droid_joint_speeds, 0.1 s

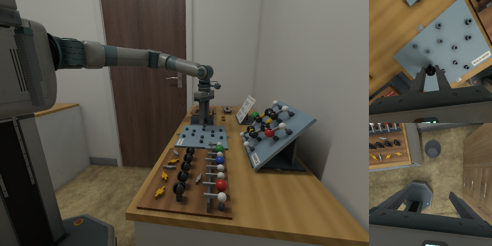R joints 121 42 -103 127 -67 83 -99, 453 -171 288, 0 0 -100, 0 -100 0, 128. L joints 89 76 -102 88 90 -77 -2, 536 613 59, 0 0 -100, -25 -97 0, 31. Torso joints 657. Base. Camera 834 -285 337, -40 87 -29, 91 42 -2

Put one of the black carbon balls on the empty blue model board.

[0.00, -0.01, 0.00, 0.00, 0.00, 0.00, 0.00, 0.00, -0.01, 0.00, 0.00, -0.01, 0.00, 0.01, -0.01, 0.78, 0.000, 0.000, 0.000, 0.00]
